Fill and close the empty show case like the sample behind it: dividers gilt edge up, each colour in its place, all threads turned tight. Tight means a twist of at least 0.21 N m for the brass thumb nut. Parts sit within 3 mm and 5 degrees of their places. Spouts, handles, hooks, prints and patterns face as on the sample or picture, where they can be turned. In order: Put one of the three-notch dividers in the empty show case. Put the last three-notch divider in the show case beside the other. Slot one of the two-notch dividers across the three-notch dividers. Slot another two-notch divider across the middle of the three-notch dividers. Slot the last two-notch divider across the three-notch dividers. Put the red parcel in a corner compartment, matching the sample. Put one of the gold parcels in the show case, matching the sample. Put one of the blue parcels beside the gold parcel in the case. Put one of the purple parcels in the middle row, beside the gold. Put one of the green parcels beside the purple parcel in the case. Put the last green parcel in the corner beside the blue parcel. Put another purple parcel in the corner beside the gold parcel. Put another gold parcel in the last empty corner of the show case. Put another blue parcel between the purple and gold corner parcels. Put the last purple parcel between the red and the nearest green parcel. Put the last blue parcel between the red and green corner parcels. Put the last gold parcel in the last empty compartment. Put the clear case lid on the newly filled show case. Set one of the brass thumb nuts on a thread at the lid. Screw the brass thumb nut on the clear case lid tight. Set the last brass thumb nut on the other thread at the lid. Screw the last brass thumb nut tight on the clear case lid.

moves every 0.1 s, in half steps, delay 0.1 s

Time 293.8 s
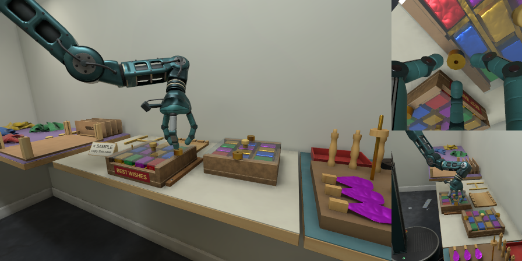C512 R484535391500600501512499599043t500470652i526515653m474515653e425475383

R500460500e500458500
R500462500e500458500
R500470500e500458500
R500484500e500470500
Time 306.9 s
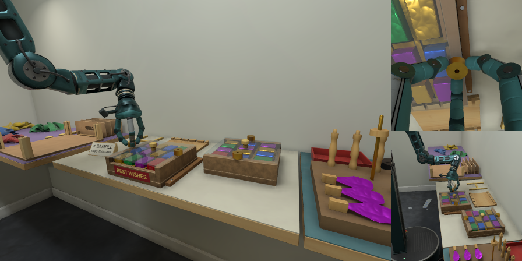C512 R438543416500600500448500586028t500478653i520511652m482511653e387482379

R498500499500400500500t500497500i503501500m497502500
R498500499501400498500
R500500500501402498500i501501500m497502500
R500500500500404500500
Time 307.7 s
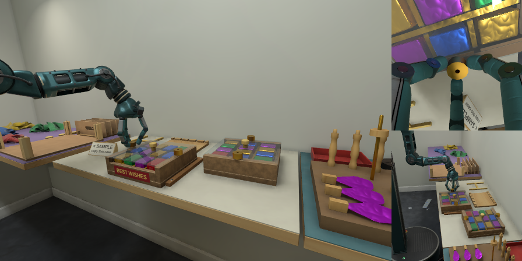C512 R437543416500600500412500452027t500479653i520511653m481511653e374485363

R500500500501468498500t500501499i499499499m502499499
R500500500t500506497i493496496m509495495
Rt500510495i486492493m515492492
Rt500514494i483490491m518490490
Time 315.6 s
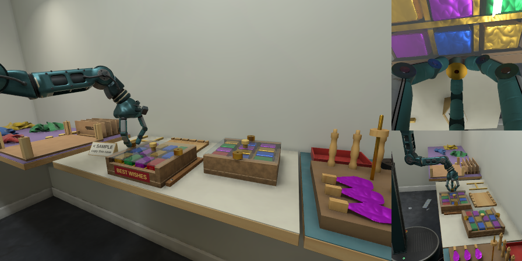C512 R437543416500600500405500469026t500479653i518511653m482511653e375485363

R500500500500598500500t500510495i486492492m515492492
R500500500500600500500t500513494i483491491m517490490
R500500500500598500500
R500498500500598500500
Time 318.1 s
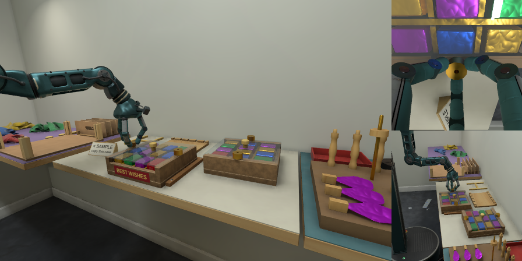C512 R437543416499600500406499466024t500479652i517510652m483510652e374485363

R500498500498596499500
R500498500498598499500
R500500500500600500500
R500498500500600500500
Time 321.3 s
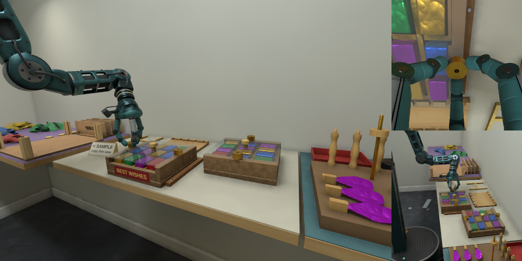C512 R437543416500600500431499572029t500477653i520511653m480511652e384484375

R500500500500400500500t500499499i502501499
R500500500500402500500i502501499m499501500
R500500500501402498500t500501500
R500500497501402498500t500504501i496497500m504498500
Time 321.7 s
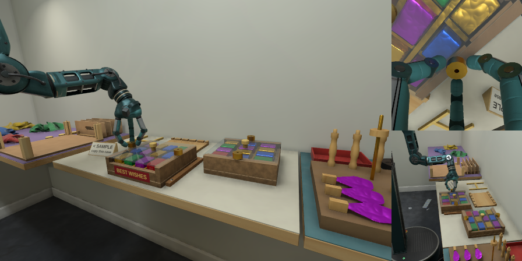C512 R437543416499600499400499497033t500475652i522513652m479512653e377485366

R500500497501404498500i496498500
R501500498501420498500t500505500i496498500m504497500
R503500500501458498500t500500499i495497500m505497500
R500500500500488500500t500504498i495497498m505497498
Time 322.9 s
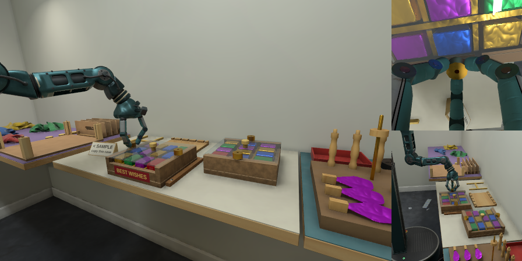C512 R437543416500600500401500485023t500480652i518510652m483510652e375485364

R500500500499598502500
R500500500500600500500
R500500500500600500500
R500500500500598500500t500511496i485492493m515492492
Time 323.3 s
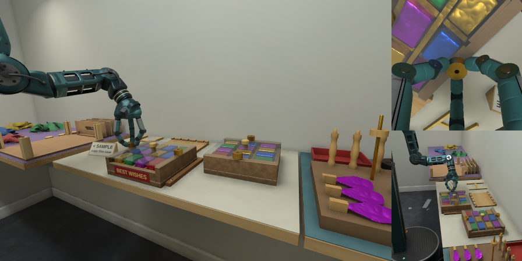C512 R437543416500600501412500547023t500480652i518510652m483510652e382484373

R499500502499598502500t500505498i493496497m507496497
R500500500499596502500t500499500i501500500m499500500
R500500500499540502500
R500500500500462500500t500498500i501501500m499501500
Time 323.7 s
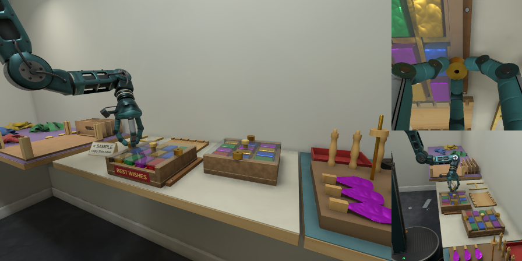C512 R437543416500600500461500592026t500479652i519511653m482511653e389482381

R499500502500414500500t500498500i501501500m498501500
R498498499500402500500t500497500i502501500m497502500
R498498499500400500500
R500500500500400500500t500499500
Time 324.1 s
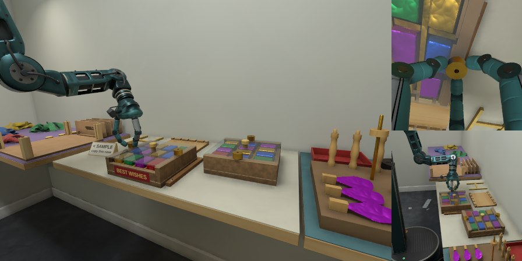C512 R437543416500600500415500553031t500476652i521512653m479512653e381484372

R500502500500402500500
R501500498501404498500t500501500i499499500m501499500
R501500498503404500500t500505500i495497500m505497500
R501500498500406500500
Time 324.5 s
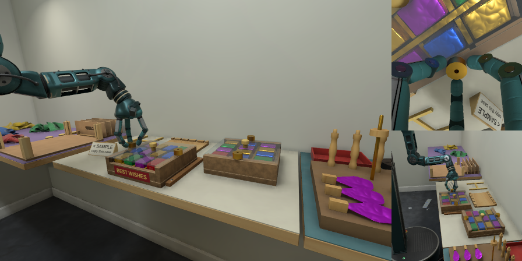C512 R437543416499600500401499483032t500476652i521512653m479512653e375485364

R501500498501454498500t500505500i495497500m505497500
R500500500501530498500t500501499i498499499m502499499
R500500500500580500500t500505498i492495496m508495496
R500500500500596500500t500511495i486492492m514492492
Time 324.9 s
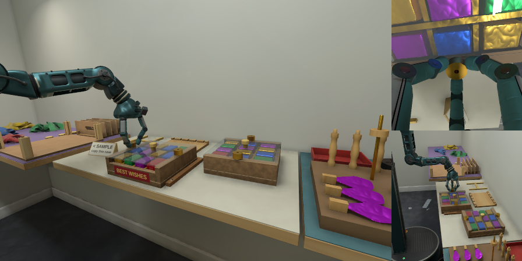C512 R437543416499600500402500481026t500478653i518510653m482511653e375485364

R502500501498598499500t500514494i483490491m517490491
R502500501498598499500m517490491
R500498500500598500500
R500498500500600500500
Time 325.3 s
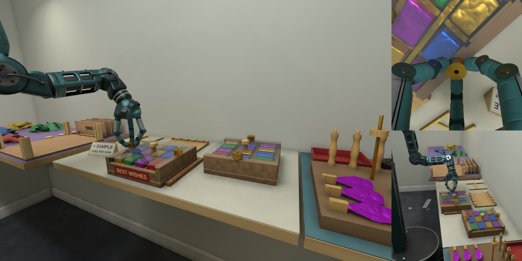C512 R437543416500600500410500544023t500480652i517510652m483510652e382484372

R502498501499598502500t500506497i492495496m508495496
R502498501499598502500t500501500i500500501m501500500
R500498500500554500500t500499500i501500500m499500500
R500500500500476500500t500499500i501501500m499501500
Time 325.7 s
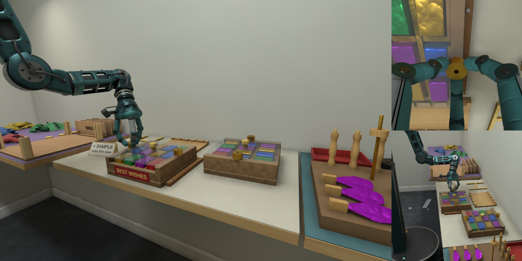C512 R437543416500600500460500592026t500478653i519511653m482511653e389482381

R500500500502422501500t500498500i501501499m498501500
R498500499500404500500t500497499i502501499m498501499
R498500499500402500500i502501499m497501499
R500500500500402500500i502501500m498501500
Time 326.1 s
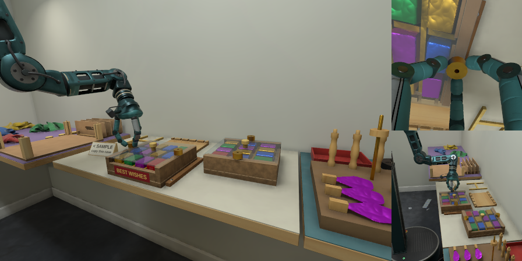C512 R437543416500600500418500557030t500476652i520512652m480511652e382484372

R500500500500402500500t500499500
R500500500500400500500
R501500498501402498500t500503501i496498500m504498500
R500500497503406500500
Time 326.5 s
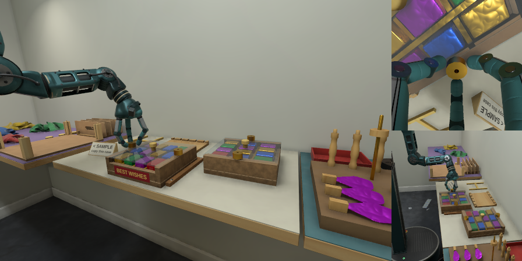C512 R437543416499600499401499486034t500475652i522512652m478513652e375485364

R501500498501424498500t500504500i496497500m504498500
R503498500501460498500t500505500i496497500m504498500
Rt500505500i499500500m501500500
Rt500502499i496498498m504498498
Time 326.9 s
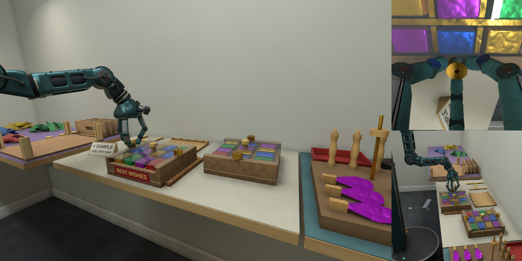C512 R437543416500600500416500445027t500479653i519511653m481511653e373485362

Rt500506497i490494495m510494495
Rt500511494i483490491m516491491
R500500500500504500500t500513494i482490490m517490491
R500500500500534500500t500512494
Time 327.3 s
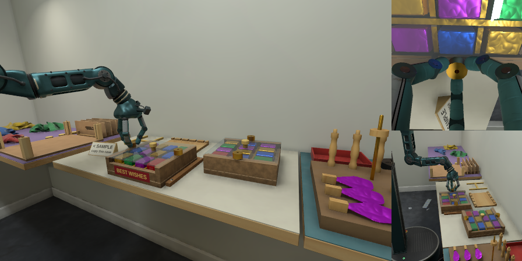C512 R437543416500600500416500446024t500480652i518510652m482510652e373485362

R500500500499572502500i483491491
R500500500500592500500
R500500500498598499500
R499500502498598499500
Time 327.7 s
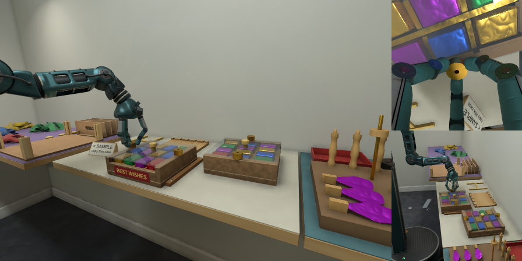C512 R437543416500600500400500495024t500480652i517510652m482510652e377485366

R500500500500600500500
R500500500500598500500
R500500500500598500500t500510496i486492493m514492493
R499500502499598502500t500504498i494497497m506497497
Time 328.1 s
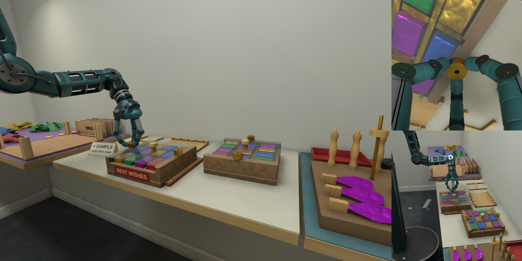C512 R437543416500600501429500571024t500480652i517510652m483510652e384483376

R500498500499592502500t500499500i501500500m499500500
R500498500499532502500t500499500
R500500500500456500500t500498500i501501500m499501500
R499500502500412500500t500498500i501501500m498501500
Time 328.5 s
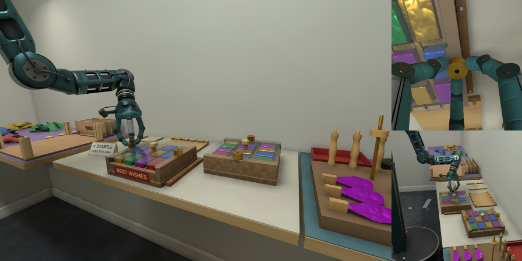C512 R437543416500600500453500589027t500478652i519511653m481511652e387482379

R498500499500402500500t500498500i502501500m498501500
R498500499500402500500m498501500
R501500498501402498500
R501500498501402498500i501501500m499501500
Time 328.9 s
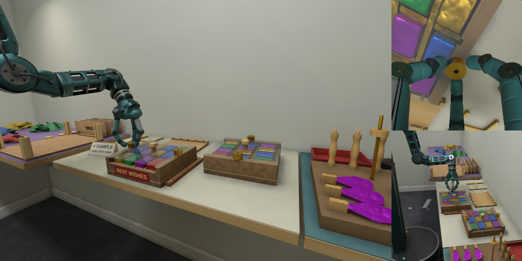C512 R437543416499600500406500535032t500476652i521512653m479512652e379485369

R500500500500402500500t500501500i498499500m501499500
R500500500500404500500t500504500i495497500m504498500
R501500498501408498500
R501500498501462498500t500504500i495497500m504498500
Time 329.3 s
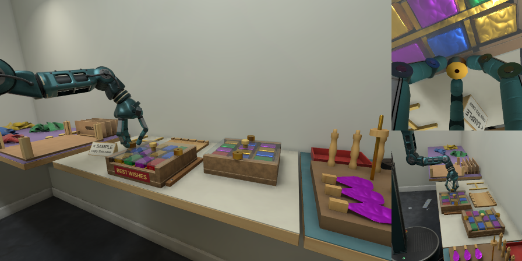C512 R437543416500600500410500457027t500478652i519511653m481511653e374485363

R500500500500536500500t500501500i498499499m501499500
R500500500500582500500t500505498i492495496m508495496
R500500500500596500500t500510495i486492492m514492493
R500500500500598500500t500513494i483490491m517490491
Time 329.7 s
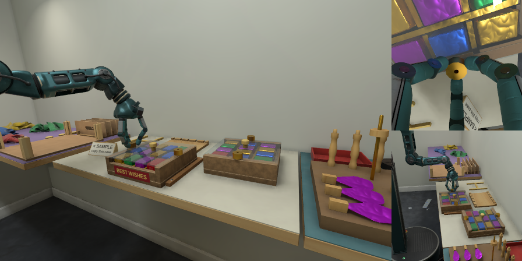C512 R437543416500600500400500501025t500479652i517510653m482510652e377485366

R502500501500600500500
R502498501500600500500
R502498501500598500500i485491492m515491492
R502498501499598502500t500505498i493496497m507496497
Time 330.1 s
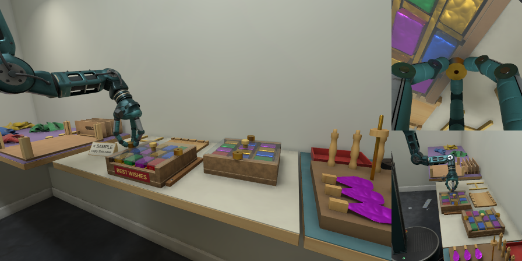C512 R437543416500600501427500568024t500479652i517510652m482510652e384484375

R502498501499598502500t500499500i499500500m500500501
R500498500500548500500i501500500m499500500
R500498500500468500500t500499500i501501500m499501500
R500500500499418502500t500498500i501501499m498501499
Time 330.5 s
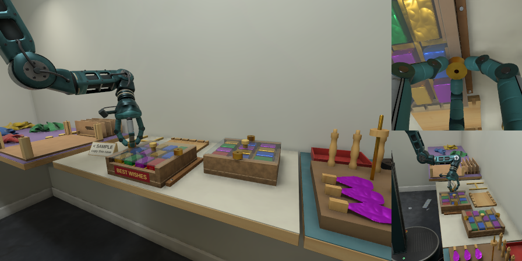C512 R437543416500600500456500590027t500478652i519511653m481511653e387482379

R498500499500402500500t500497499i502501499m497502499
R498500499500400500500t500497500
R500500500500402500500t500499500i502501500m498501500
R500502500502402501500i502501500
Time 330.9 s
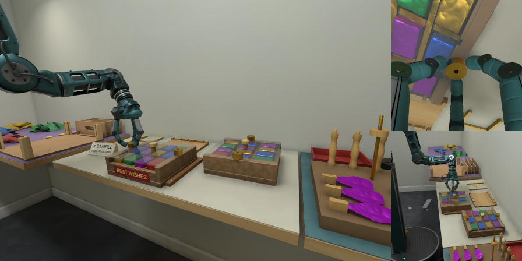C512 R437543416500600499405500530033t500475652i521512652m479512652e380485370

R500502500502402501500t500499500i500500501
R500500500501402498500t500504500i496498500m503498500
R501498498501406498500
R501498498501428498500i495497499m504498500
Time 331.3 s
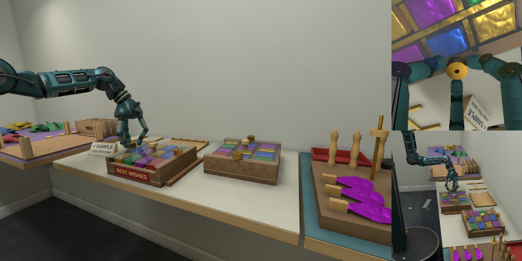C512 R437543416499600500406499467031t500476652i520512653m479512652e374485363

R503500500501464498500t500504501i495497500m504498501
Rt500500501i499499499m501500500
R500500500t500504498i493496496m506496497
Rt500509495i486492493m513493493
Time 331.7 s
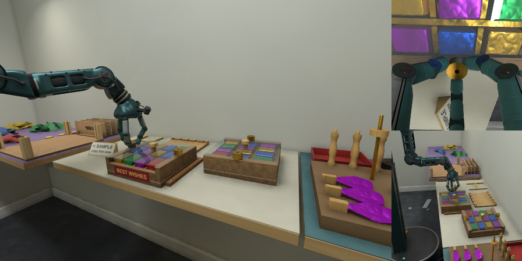C512 R437543416500600500416500445027t500479653i519511653m481511653e373485362

R500502500500522500500t500511494i485491492m514492492
R500500500500558500500t500508497i488493495m510494495
R500500500500584500500t500507497
R500500500500596500500
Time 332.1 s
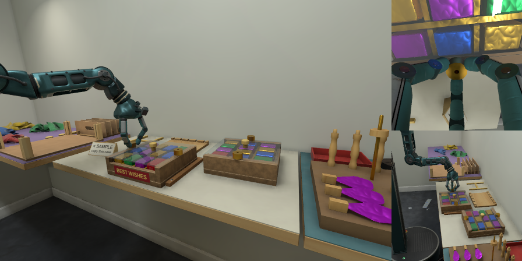C512 R437543416500600500402500479024t500480652i517510652m482510652e375485364

R499500502500600500500t500509496i487493494m512493494
R499500502500598500500t500510495i486492492m513492493
R500500500500598500500t500512495i484491492m515491492
R500500500499598502500
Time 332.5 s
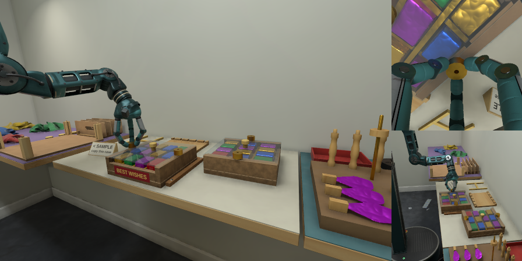C512 R437543416500600501409500542024t500480652i517510652m482510652e381484372

R500500503499600502500t500506497i491495496m508495496
R502500501500598500500t500501500i499500500m501500500
R500498500500560500500t500499500i501500500m499500500
R500500500499484502500t500498500i501501500m498501500
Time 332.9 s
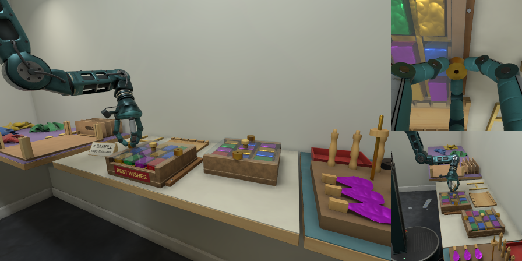C512 R437543416501600500458500591026t500479652i518511653m482511652e388482380

R500500500499426502500t500498500i501501500m498501500
R500500500500404500500t500498500i501501500m498501500
R498500499503402500500i501501499
R500500500503402500500
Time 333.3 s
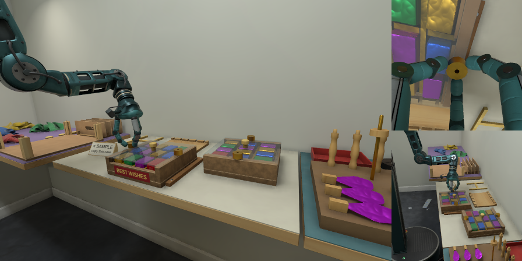C512 R437543416499600500414499550031t500476652i520512653m479512652e382484373

R500500500500402500500t500499500i502501500
R500500500500402500500t500499500m499501500
R498500499501402498500t500504500i497498500m504498500
R498500499501404498500i496498500
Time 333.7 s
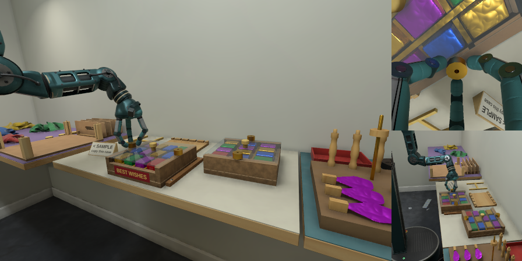C512 R437543416499600500401499489033t500475652i522512652m479512652e375485364

R501500498501434498500
R501500498500508500500t500499500i499499500m504498500
R500500500500568500500t500503499i496497498m504498498
R500500500500594500500t500509496i490494495m511494495
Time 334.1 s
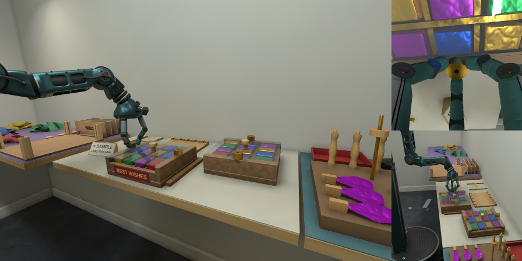C512 R437543416499600500403499476027t500477653i519511652m482510653e375485364

R502500501498598499500t500515494i484491492m515491492
R502500501498600499500i485491492m515491492
R502500501500598500500
R500498500500598500500
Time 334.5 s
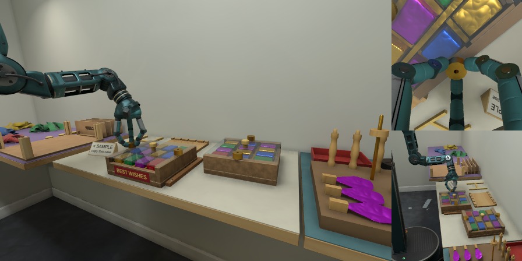C512 R437543416500600500412500547024t500479652i517510652m483510652e381484372

R500498500500600500500t500508497i490494496m510494495
R502500501499598502500t500502499i498499499m503499499
R501498498499574502500t500499500i501500500m499500500
R501498498500502500500t500499500i501501500m499501500
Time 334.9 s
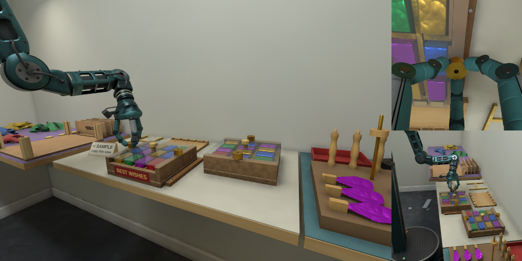C512 R437543416500600500456500590025t500478652i518510652m482510652e389482381

R500500500500434500500t500498500i501501500m498501500
R498500499500404500500t500497500i501501500m498501500
R498500499500400500500m498501500
R500500500500402500500i501501499
